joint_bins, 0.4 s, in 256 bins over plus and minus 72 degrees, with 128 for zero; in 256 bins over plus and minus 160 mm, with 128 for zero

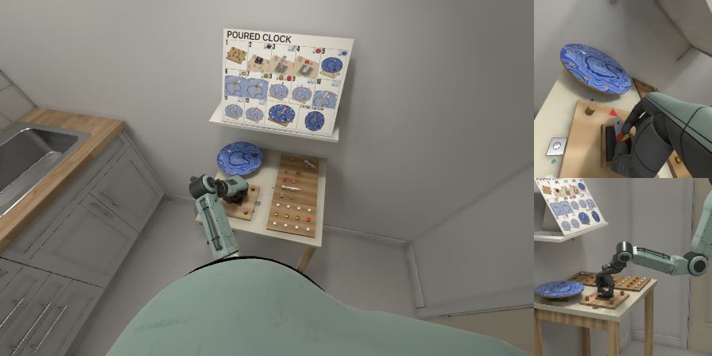R joints -8 13 97 -36 -92 61, 619 -40 32, 2 -3 -100, 50 -86 4, 7, tips 22 36 129, 24 71 131, 8 54 76, -13 51 67. Torso joints 710. Base. Head -17 53. Camera 101 -22 822, 58 -18 -80, -30 -96 0

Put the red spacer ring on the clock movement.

128 128 128 128 128 128 16 128 125 130 128 132 129 128 128 128 128 127 128 128 128 128 128 128 128
